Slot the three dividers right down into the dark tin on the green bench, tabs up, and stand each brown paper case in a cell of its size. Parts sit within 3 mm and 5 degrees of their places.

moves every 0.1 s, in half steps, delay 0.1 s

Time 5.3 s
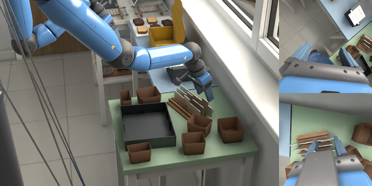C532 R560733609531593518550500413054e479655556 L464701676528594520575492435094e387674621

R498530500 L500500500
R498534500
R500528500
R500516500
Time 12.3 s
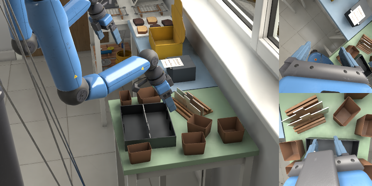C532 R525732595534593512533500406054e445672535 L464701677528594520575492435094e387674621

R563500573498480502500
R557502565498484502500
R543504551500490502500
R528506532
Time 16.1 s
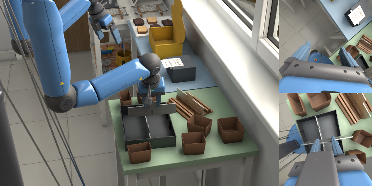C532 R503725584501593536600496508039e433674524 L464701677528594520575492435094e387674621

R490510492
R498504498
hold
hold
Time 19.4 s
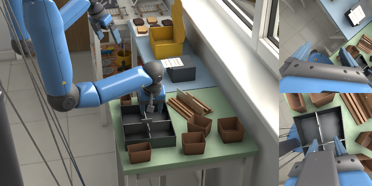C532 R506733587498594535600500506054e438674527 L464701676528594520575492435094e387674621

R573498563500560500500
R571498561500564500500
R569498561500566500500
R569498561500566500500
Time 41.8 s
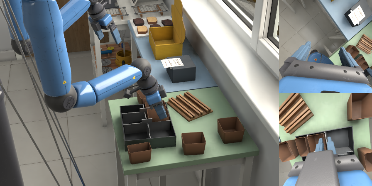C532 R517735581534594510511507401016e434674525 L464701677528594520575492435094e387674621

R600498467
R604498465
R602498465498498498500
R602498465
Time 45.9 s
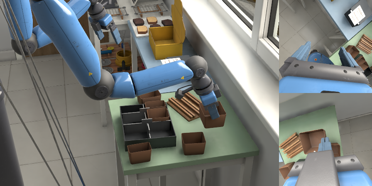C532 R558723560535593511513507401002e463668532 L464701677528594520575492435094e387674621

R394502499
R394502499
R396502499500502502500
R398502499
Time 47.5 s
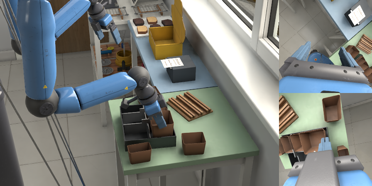C532 R514732559535593510511507401002e422673518 L464701677528594520575492435094e387674621

R500538500
R500526500
R500514500
R500506500
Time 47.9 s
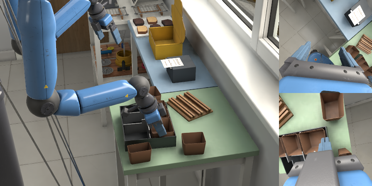C532 R514740559535593510511507401002e422673519 L464701677528594520575492435094e387674621

hold
hold
R500500500500500500514
hold
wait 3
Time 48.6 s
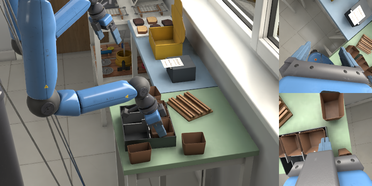C532 R514740559535593510511507401002e422673519 L464701677528594520575492435094e387674621

hold
R500492500
R500478500
R512472494
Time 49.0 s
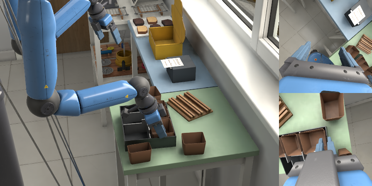C532 R514740559535593510511507401016e422673519 L464701677528594520575492435094e387674621

R530478484500502502500
R554486473500504502500
R574494463500506502500
R585498457500506504500
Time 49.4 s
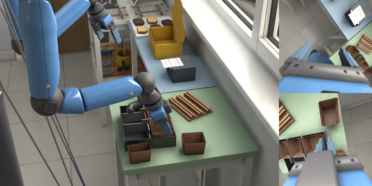C532 R520735556534593510510507401016e426674521 L464701677528594520575492435094e387674621

R583502455500504504500
R568504463500504502500
R548508475
R528506486
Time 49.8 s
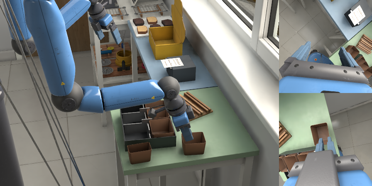C532 R536735548532594510506508401016e441674525 L464701677528594520575492435094e387674621

R510502494
hold
hold
hold
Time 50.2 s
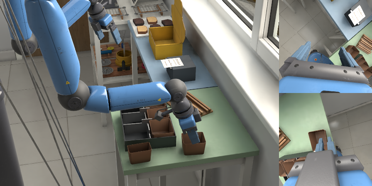C532 R542736545532594509505508400016e444673526 L464701677528594520575492435094e387674621

R498512500498500500500
R498524500
R498524502
R498520502
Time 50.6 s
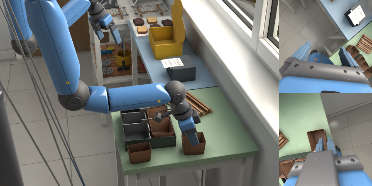C532 R541739545532594508505507400016e444673526 L464701677528594520575492435094e387674621

R500512500
hold
hold
R500498500500500500496
hold
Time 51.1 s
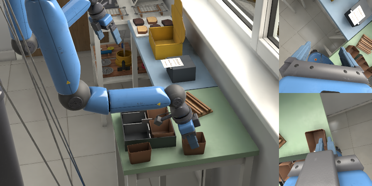C532 R541742545532594508505507400016e445673526 L464701677528594520575492435094e387674621

hold
hold
hold
R498500500500500500497
hold
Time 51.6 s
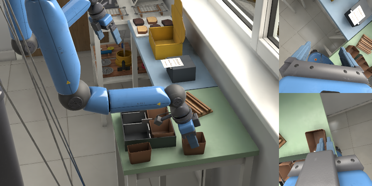C532 R541742545532594508505507400012e445673526 L464701677528594520575492435094e387674621

R500500500500500500497
hold
hold
R500496500
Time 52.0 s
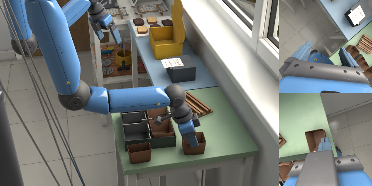C532 R541742545532594508505507400002e445673526 L464701677528594520575492435094e387674621

R500478500500500500497
R496458502
R486434508500498500500
R474418518500498500505
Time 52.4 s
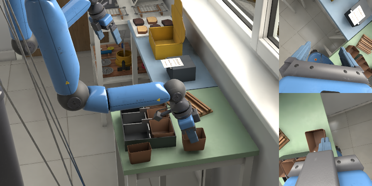C532 R541735546532594508506507400001e444673526 L464701677528594520575492435094e387674621

R452428533500498500500
R429450547
R417474555500498500500
R413490559500496500500
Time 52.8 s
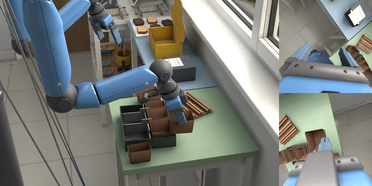C532 R531722552533594508507507400002e435674524 L464701677528594520575492435094e387674621

R411498561
R413500559502498502500
R413502559502498502500
R411502561
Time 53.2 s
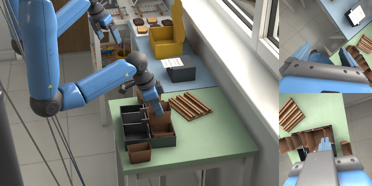C532 R509721567532594509509507401002e425673519 L464701677528594520575492435094e387674621

R413506559500496500500
R421510553
R441516539
R462520526
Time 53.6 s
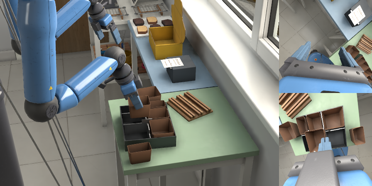C532 R492722579533594509510506401002e422673512 L464701677528594520575492435094e387674621

R482514512
hold
hold
hold
R498516502
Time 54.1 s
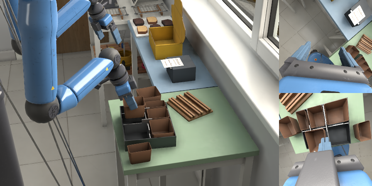C532 R488725581532594510510507401002e423672510 L464701677528594520575492435094e387674621

R498532502
R498546500502498500500
R498554500
R500550500
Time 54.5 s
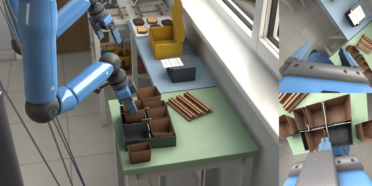C532 R488731581532594510511507401002e423672510 L464701677528594520575492435094e387674621

R500538500
R500524500
R500514500
R500506500
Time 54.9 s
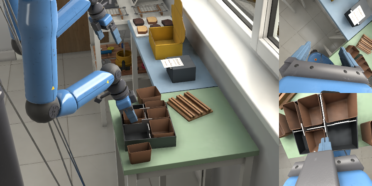C532 R488740581532594511511507401002e423673511 L464701677528594520575492435094e387674621

hold
hold
R498500500500500500514
hold
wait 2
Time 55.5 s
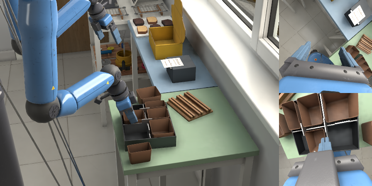C532 R488741581532594511511507401002e423673511 L464701677528594520575492435094e387674621

hold
R500500500
R502492498
R502478498
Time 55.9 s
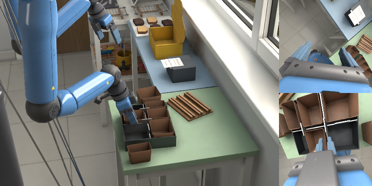C532 R488741581532594511511507401016e423673511 L464701677528594520575492435094e387674621

R500472484498500500500
R503476460494498500500
R507486432490496502500
R509494408488494502500
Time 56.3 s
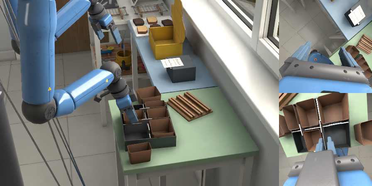C532 R488736577532594509512505401016e421672509 L464701677528594520575492435094e387674621

R509498398486492500500
R509500398486492500500
R509504412488494500500
R507508438492498500500
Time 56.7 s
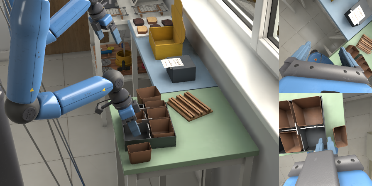C532 R490735553530595501518495402016e410669506 L464701676528594520575492435094e387674621

R504508464
R502504484498500500500
hold
hold
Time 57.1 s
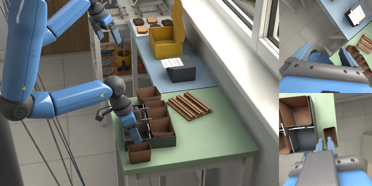C532 R491737546530595499519493402016e405668508 L464701677528594520575492435094e387674621

hold
R500510500
R500522502
R502524502
R502520500
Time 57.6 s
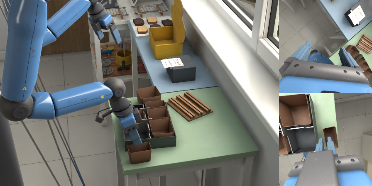C532 R491738546530595499519493402016e406668508 L464701677528594520575492435094e387674621

R500512500
hold
hold
hold
R500500500500498500496
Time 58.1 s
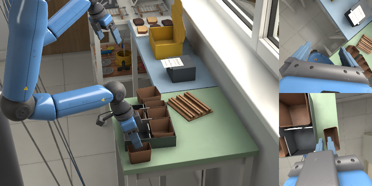C532 R491742547530595499519493402016e406669508 L464701677528594520575492435094e387674621

hold
hold
hold
R500498500500500500497
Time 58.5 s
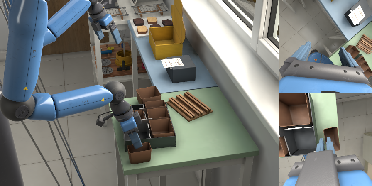C532 R491742547530595499519493402012e406669508 L464701677528594520575492435094e387674621

hold
R500500500500500500497
hold
hold
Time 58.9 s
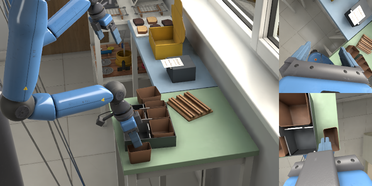C532 R491742547530595499519493402002e406669508 L464701677528594520575492435094e387674621

hold
R500488500500500500497
R500468500
R500442506500502498500
R498418518500504500505
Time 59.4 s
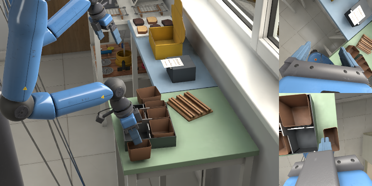C532 R491737547530595499519493402001e406668508 L464701677528594520575492435094e387674621

R495414542500504500500
R495428568
R493452590500504500500
R491478602
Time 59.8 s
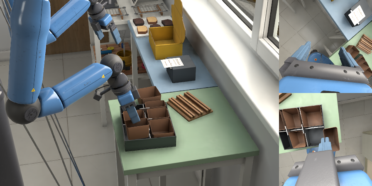C532 R490720558531595498517492402002e411669506 L464701676528594520575492435094e387674621

R491494608500504502500
R491500610
R491500610500504500500
R489500610
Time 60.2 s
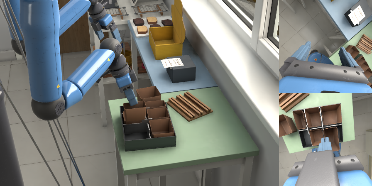C532 R489719578530595497514492401002e427673514 L464701677528594520576492435094e387674621

R489504606502502500500
R491512602502504502500
R493520582
R495528552
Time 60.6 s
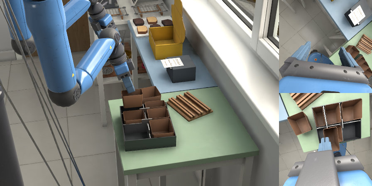C532 R486721604530595495511492401002e436674532 L464701677528594520576492435094e387674621

R498526524
R498512506
hold
hold
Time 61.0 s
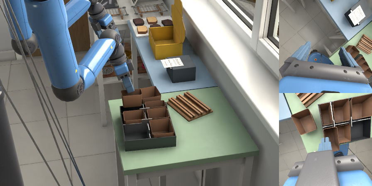C532 R485725609530595496511492401002e438673538 L464701677528594520575492435094e387674621

hold
R502514498
R502532498
R500546498
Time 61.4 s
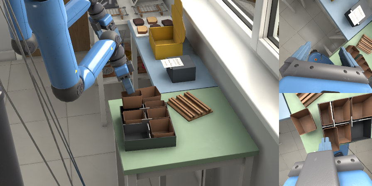C532 R486727609530595496511492401002e438673537 L464701677528594520575492435094e387674621

R500552498502500500500
R500548498
R500538498
R500524500
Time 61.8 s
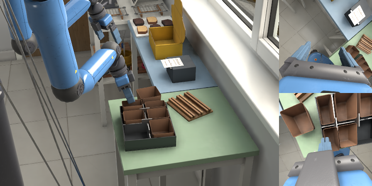C532 R486737609530595496511493401002e438673537 L464701677528594520575492435094e387674621

R500514500
R500506500
R500502500
hold
hold
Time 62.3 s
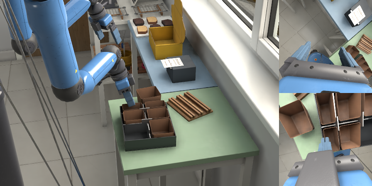C532 R486741609530595497511493401002e438673538 L464701677528594520575492435094e387674621

R500498500
R500496500
R498498502
hold
hold
